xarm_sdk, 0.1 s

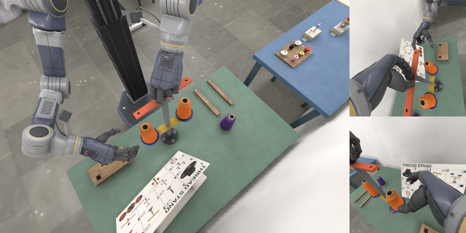R 533 -263 333, -10 72 -69, 99 16 2, 80, tips 15 -1 124, 23 94 126, 6 94 126, -10 40 66, -21 39 60. L 520 -86 449, 0 0 -100, -58 82 0, 30, tips 16 -24 125, 24 -70 126, 6 -69 125, -10 -42 59, -22 -41 54. Base. Camera 767 -222 900, -33 23 -92, 61 79 -1
right.set_servo_cartesian([533.4, -263.2, 332.6, 178.3, -46.4, 100.7])
right.set_gripper_position(710)
right.move_thumb(14.6, -1.1, 124.4)
right.move_index(23.4, 94.0, 125.6)
right.move_middle(6.0, 94.1, 125.6)
right.move_ring(-9.6, 39.8, 66.0)
right.move_little(-21.4, 38.9, 59.7)
left.set_servo_cartesian([519.9, -86.0, 449.2, 179.9, -0.1, -144.9])
left.set_gripper_position(269)
left.move_thumb(15.8, -24.3, 125.0)
left.move_index(23.6, -69.8, 125.9)
left.move_middle(6.0, -69.5, 125.4)
left.move_ring(-10.1, -41.9, 59.4)
left.move_little(-21.5, -40.6, 53.6)
base.move(0.0, 0.0, 0.0)

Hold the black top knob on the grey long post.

right.set_servo_cartesian([533.5, -263.0, 332.7, 178.3, -46.3, 100.7])
right.move_thumb(14.6, -1.0, 124.4)
right.move_index(23.4, 94.0, 125.7)
right.move_middle(6.0, 94.7, 125.6)
right.move_ring(-9.7, 39.7, 65.9)
right.move_little(-20.9, 39.0, 59.1)
left.set_servo_cartesian([519.8, -86.1, 449.1, 179.9, -0.1, -144.9])
left.set_gripper_position(391)
left.move_thumb(15.8, -16.3, 125.0)
left.move_index(23.6, -76.8, 125.8)
left.move_middle(6.0, -77.0, 125.4)
left.move_ring(-10.1, -41.4, 61.4)
left.move_little(-21.5, -40.6, 55.6)
base.move(-0.1, 0.0, 0.0)
